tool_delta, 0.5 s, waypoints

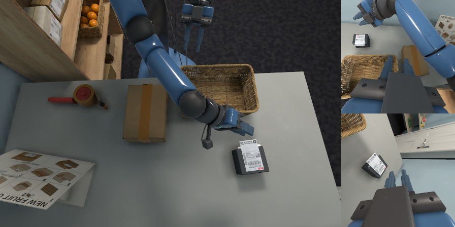R 231 580 120, 82 52 -23, 50 -86 -13, 20. L 57 508 391, -16 57 -81, -98 0 19, 30. Base. Camera 879, -3 95 30, 100 3 0

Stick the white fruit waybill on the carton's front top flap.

R499500501 L500500500 B497496516
